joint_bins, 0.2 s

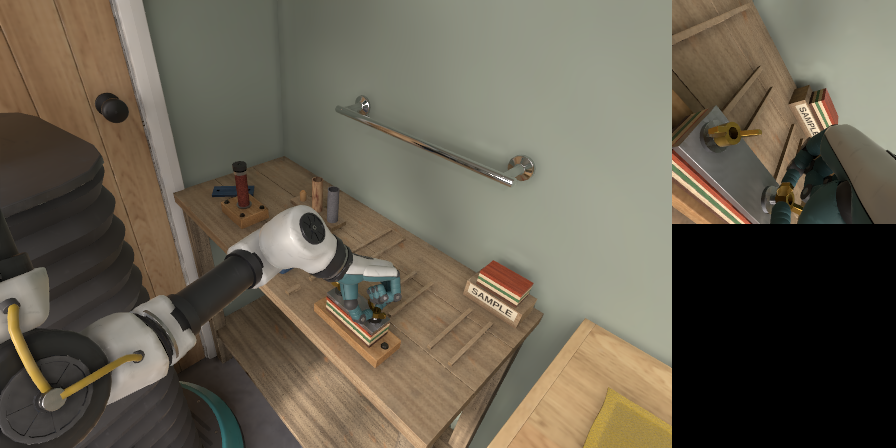R joints -21 29 105 -15 -57 28, 334 -462 76, -7 -44 -90, 97 -24 4, 5, tips 17 32 106, 18 58 108, 7 44 67, -10 41 59, -21 41 54. Torso joints 429. Base. Camera -67 -632 572, 68 44 -59, 57 -82 4

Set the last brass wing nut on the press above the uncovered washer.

128 127 126 127 130 128 6 128 128 128 128 128 128 128 128 128 128 128 128 128 128 128 128 128 128 128
